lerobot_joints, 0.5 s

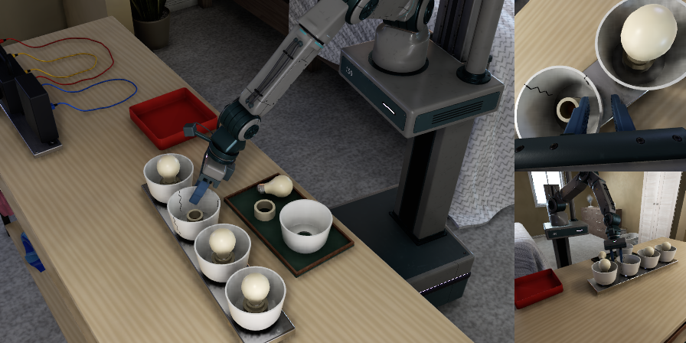R joints -34 59 -23 83 6 16 -130, 725 173 81, 47 -11 -87, -46 -87 -14, 30. Torso joints 592. Camera 1050 1221 1087, -32 -69 -65, -91 42 0
{"j1.pos": -33.8, "j2.pos": 59.0, "j3.pos": -22.8, "j4.pos": 83.4, "j5.pos": 6.1, "j6.pos": 16.1, "j7.pos": -129.8, "grip.pos": 27, "t1.pos": 591.6}

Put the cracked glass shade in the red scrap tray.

{"j1.pos": -33.9, "j2.pos": 59.0, "j3.pos": -22.8, "j4.pos": 83.4, "j5.pos": 6.1, "j6.pos": 16.1, "j7.pos": -129.7, "grip.pos": 0, "t1.pos": 591.6}
